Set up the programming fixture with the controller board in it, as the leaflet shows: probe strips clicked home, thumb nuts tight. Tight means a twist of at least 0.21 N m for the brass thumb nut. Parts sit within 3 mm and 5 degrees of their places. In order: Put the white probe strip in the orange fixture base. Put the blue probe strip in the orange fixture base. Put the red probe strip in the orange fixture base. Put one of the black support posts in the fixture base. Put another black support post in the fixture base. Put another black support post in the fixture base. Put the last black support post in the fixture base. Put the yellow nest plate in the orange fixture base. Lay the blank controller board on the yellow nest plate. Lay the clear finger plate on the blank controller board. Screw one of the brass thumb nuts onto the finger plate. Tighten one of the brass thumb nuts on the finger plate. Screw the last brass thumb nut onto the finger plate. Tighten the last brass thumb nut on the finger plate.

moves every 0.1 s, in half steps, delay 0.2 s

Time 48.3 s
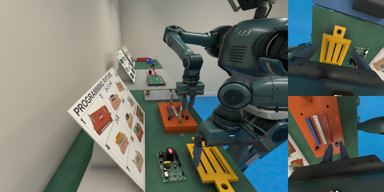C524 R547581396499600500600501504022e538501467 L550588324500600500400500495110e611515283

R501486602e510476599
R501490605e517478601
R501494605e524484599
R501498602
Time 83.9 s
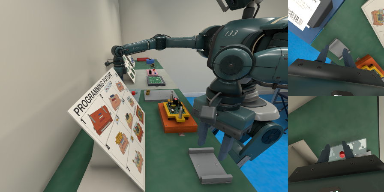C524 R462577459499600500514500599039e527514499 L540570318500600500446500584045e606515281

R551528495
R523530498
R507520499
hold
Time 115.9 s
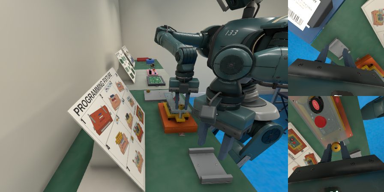C524 R537575381500600500595500470026e525503454 L540570318500600500446500584045e606515281

R500500500501610499500e506478494
R500500500501610499500
R500500500500604500500
R500500500500580500500
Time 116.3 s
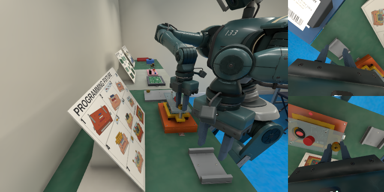C524 R537576381500600500534500406026e526499453 L540570318500600500446500584045e606515281

R500500500500552500500
R500500500500540500500
R500500500500538500500
R500500500500536500500
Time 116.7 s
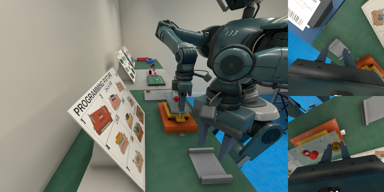C524 R537576381500600499481499402026e527497453 L540570318500600500446500584045e606515281

R500500500500540500500
R499500501501566499500
R499500501501590499500
R499500501501584499500
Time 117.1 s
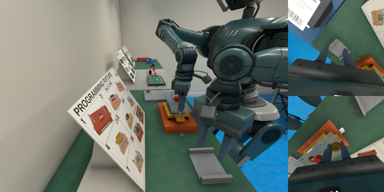C524 R537576381499600499456499410026e527496452 L540570318500600500446500584045e606515281

R499500501501558499510
R499500501501512501500
R500500500500464500500
R501500499500426500500
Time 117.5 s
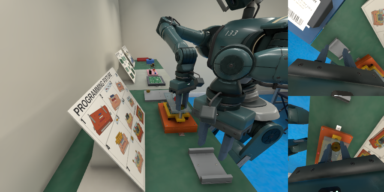C524 R537576381500600499414499448033e528493451 L540570318500600500446500584045e606515281

R500500500500402500500
R500500500500392500500
R500500500500390500500
R500500500500390500500
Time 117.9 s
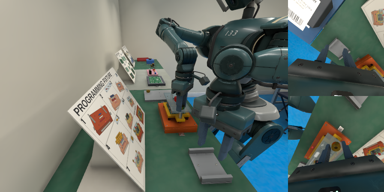C524 R537576381500600499457499409036e527497453 L540570318500600500446500584045e606515281

R500500500500388500500
R500500500499392501500
R500500500499392501500
R500500500500390500500
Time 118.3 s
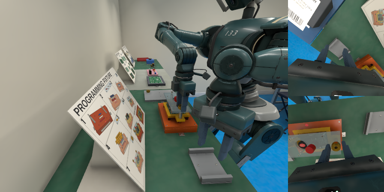C524 R537576381500600500528500404036e526500453 L540570318500600500446500584045e606515281

R500500500500390500500
R500500500500390500500
R500500500500392500500
R499500499499390501500
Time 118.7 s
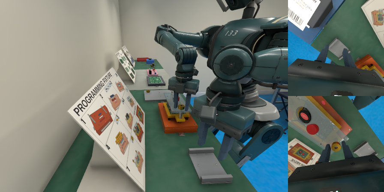C524 R537576381500600500590500456036e525503454 L540570318500600500446500584045e606515281

R499500499499392501500
R500500500500392500500
R500500500500390500500
R500500500500390500500
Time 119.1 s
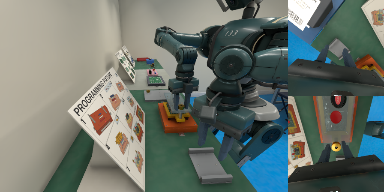C524 R537576381499600500594501535036e525505454 L540570318500600500446500584045e606515281

R500500500500390500500
R500500500500390500500
R500500500500390500500e500500500
R500500500500390500500
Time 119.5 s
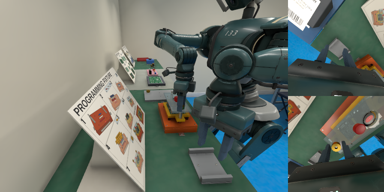C524 R537575381500600500529500596036e524508455 L540570318500600500446500584045e606515281

R501500499500388500500
R501500499500390500500
R500500500499390501500
R500500500499390501500
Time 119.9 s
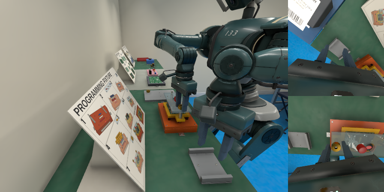C524 R537576381500600500449500586036e524508455 L540570318500600500446500584045e606515281

R500500500500394500500
R500500500500412500500
R500500500500436500500
R500500500500466500500
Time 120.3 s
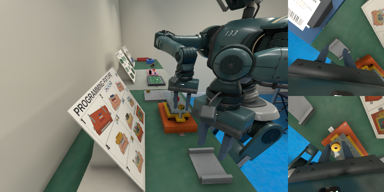C524 R537575381500600499403500524036e524510455 L540570318500600500446500584045e606515281

R500500500
hold
hold
R500500500501524501463
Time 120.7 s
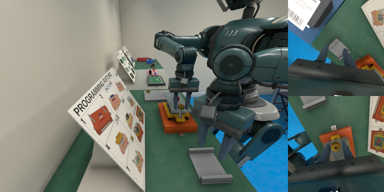C524 R537575381500600499400500503036e524510455 L540570318500600500446500584045e606515281

R500500500501550501500
R500500500500576500500
R499500501500598500500
R500500500500608500500
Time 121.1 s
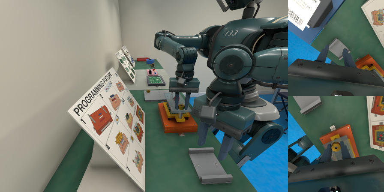C524 R537575381499600500402499521027e524510455 L540570318500600500446500584045e606515281

R500500500500612500500e501490499
R500500500500612500500
R500500500500610500500
R500500500500610500500
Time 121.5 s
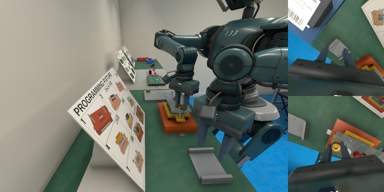C524 R537575381499600500444500583027e524508455 L540570318500600500446500584045e606515281

R500500500500612500500
R500500500500610500500
R500500500499604499500
R500500500499578499500
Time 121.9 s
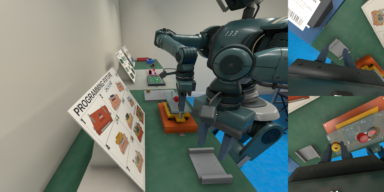C524 R537576381499600500533500594027e525507455 L540570318500600500446500584045e606515281

R500500500500552500500
R500500500500540500500
R500500500500536500500
R500500500500536500500
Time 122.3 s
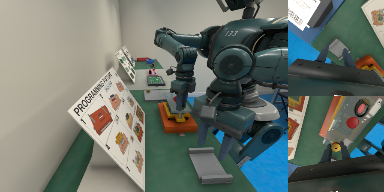C524 R537576381500600500577501564027e525506455 L540570318500600500446500584045e606515281

R500500500500542500500
R499500499500566500500
R499500499501592499500
R499502499501608499500
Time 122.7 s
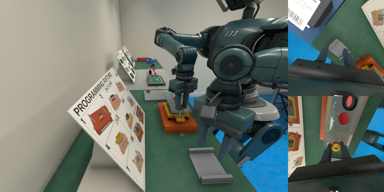C524 R537576381499600500593501537027e525505455 L540570318500600500446500584045e606515281

R499502499500610500500e503484497
R499502499500610500500
R499502499500610500500
R499502499500608500500
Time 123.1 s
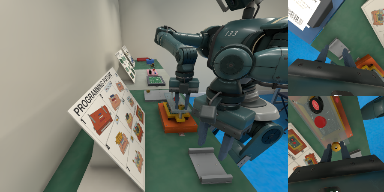C524 R537576381500600500592500460027e525502454 L540570318500600500446500584045e606515281

R499502499500610500500
R499502499500612500500
R497502500500608500500
R499502501500610500500
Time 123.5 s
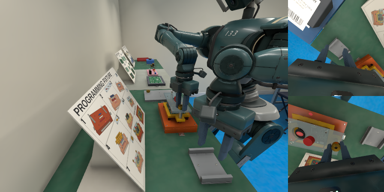C524 R537576381500600500542500409027e526501453 L540570318500600500446500584045e606515281

R499502501500610500500
R499502501501612499500
R499502501501608499500
R499502501501588499500
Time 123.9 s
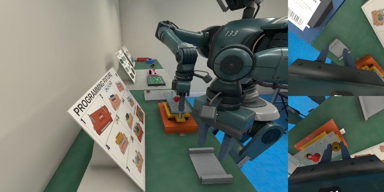C524 R537576381499600500454499411027e527497452 L540570318500600500446500584045e606515281

R499502501501560499510
R499502501500512500509
R500500500500472500500
R500500500500456500500
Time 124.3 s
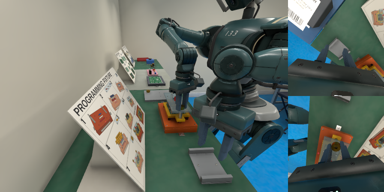C524 R537576381500600500415499448029e527495452 L540570318500600500446500584045e606515281

R500500500500460500500
R500500500500464500500
R500500500500464500500
R500500500500466500500
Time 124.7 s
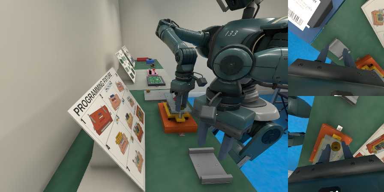C524 R537576381499600499432499426035e527496452 L540570318500600500446500584045e606515281

R500500500500462500500
R500500500500436500500
R500500500500410500500
R500500500500398500500
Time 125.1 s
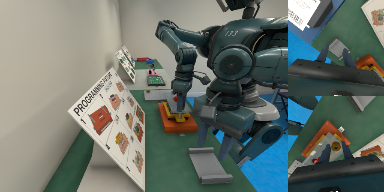C524 R537576381500600500457499410036e526498453 L540570318500600500446500584045e606515281

R500500500500394500500
R500500500499394501500
R500500500499396501500
R500500500500394500500
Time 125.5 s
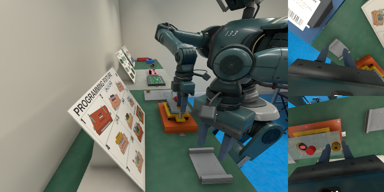C524 R537576381500600500532500405036e526501454 L540570318500600500446500584045e606515281

R500500500500396500500e499506501
R500500500500394500500
R500500500500394500500
R499500499500394500500
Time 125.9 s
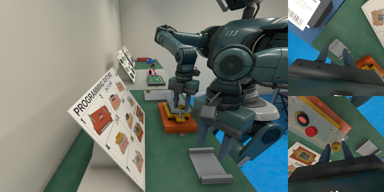C524 R537576381500600500590500456036e525503454 L540570318500600500446500584045e606515281

R499500499499396501500
R500500500500396500500
R501500501500394500500
R500500500500394500500
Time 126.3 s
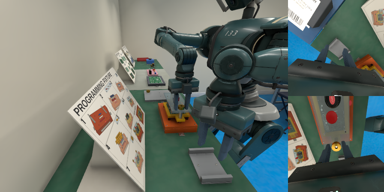C524 R537576381499600500595501532036e525506454 L540570318500600500446500584045e606515281

R500500500500396500500
R500500500500394500500
R500500500500398500500
R500500500500418500500
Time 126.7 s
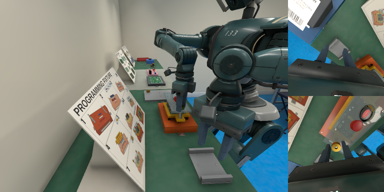C524 R537576381499600500543500590036e524508455 L540570318500600500446500584045e606515281

R500500500500440500500
R500500500500466500500
hold
hold
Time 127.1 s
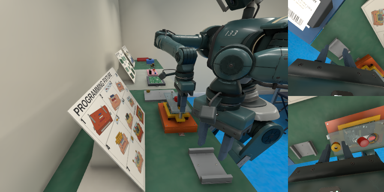C524 R537576381499600500493500600035e524508455 L540570318500600500446500584045e606515281

R501500499500522500464e501492496
R501500499500546500500
R500500500500570500500
R500500500499590499500
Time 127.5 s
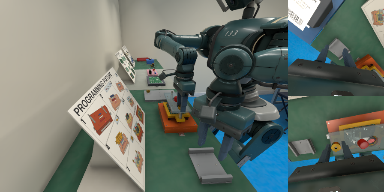C524 R537576381499600500499500600028e525507455 L540570318500600500446500584045e606515281

R500500500500600500500
R500500500500602500500
R500500500500600500500
R500500500500602500500
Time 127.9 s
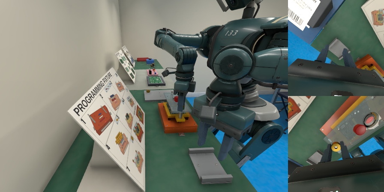C524 R537576381500600500553500585027e525507454 L540570318500600500446500584045e606515281

R500500500500600500500
R499500499500600500500
R499500499500602500500
R499500499500600500500
